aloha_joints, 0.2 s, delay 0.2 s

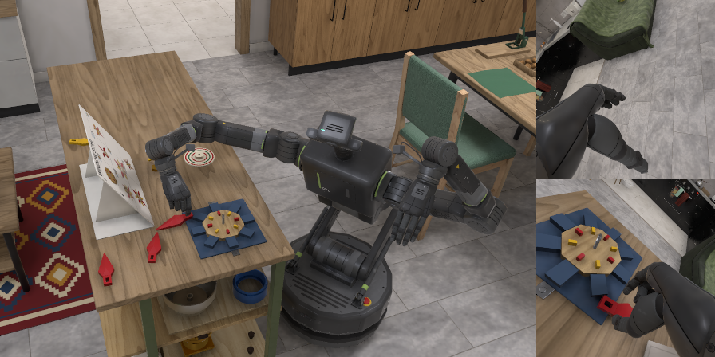R joints 126 70 -86 82 123 -86 -48, 551 -378 836, -6 3 -100, 43 90 0, 23, tips 15 21 124, 15 73 125, 6 44 74, -10 40 66, -21 39 60. L joints 163 60 -80 95 99 -111 37, 460 327 1082, 0 0 -100, -100 0 0, 96, tips 15 12 123, 21 -106 124, 4 -106 125, -13 -107 122, -28 -104 102. Torso joints 62. Base. Camera 1586 548 2103, -67 -39 -63, -54 84 5
[2.845, 1.045, -1.394, 1.654, 1.729, -1.937, 0.650, 1.00, 0.015, 0.012, 0.123, 0.021, -0.106, 0.124, 0.004, -0.106, 0.125, -0.013, -0.107, 0.122, -0.028, -0.104, 0.102, 2.206, 1.229, -1.496, 1.430, 2.146, -1.503, -0.832, 0.24, 0.015, 0.021, 0.124, 0.015, 0.073, 0.125, 0.006, 0.044, 0.074, -0.010, 0.040, 0.066, -0.021, 0.039, 0.060, 0.062, 0.000, 0.000, 0.000]

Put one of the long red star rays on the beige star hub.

[2.845, 1.045, -1.394, 1.654, 1.729, -1.937, 0.650, 1.00, 0.015, 0.012, 0.123, 0.021, -0.106, 0.124, 0.004, -0.106, 0.125, -0.013, -0.107, 0.122, -0.028, -0.104, 0.102, 2.163, 1.249, -1.500, 1.461, 2.138, -1.454, -0.842, 0.24, 0.015, 0.021, 0.124, 0.015, 0.073, 0.125, 0.006, 0.043, 0.074, -0.010, 0.040, 0.065, -0.021, 0.039, 0.060, 0.062, 0.000, 0.000, -0.001]
